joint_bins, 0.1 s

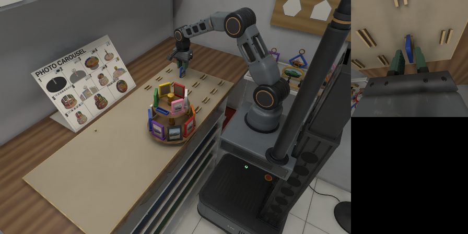R joints 11 35 86 0 60 -101, 566 -101 77, 0 0 -100, 100 0 0, 27. Torso joints 443. Base. Camera -45 863 770, 41 -60 -69, -83 -56 -1

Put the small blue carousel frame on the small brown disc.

128 129 130 129 125 127 73 128 128 128 128
